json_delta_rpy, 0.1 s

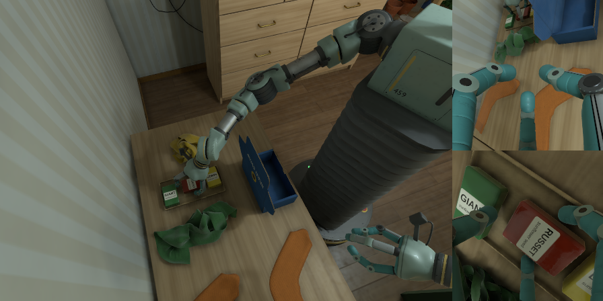R 683 -416 30, 38 -18 -91, -81 40 -42, 75, tips 0 -45 147, 40 23 146, -40 23 147. L 537 107 310, 21 -82 -53, -97 -12 -19, 30, tips 0 23 147, 20 -12 147, -20 -11 146. Base. Camera 847 -9 935, -36 -39 -85, -72 69 -1

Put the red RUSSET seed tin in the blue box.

{"right": {"grip": 0.50, "thumb": {"thumb_x": 0.0, "thumb_y": 7.4, "thumb_z": 0.1}, "index": {"index_x": -5.2, "index_y": -3.0, "index_z": -0.3}, "middle": {"middle_x": 5.3, "middle_y": -3.3, "middle_z": -0.2}}, "left": {"grip": 0.22}}
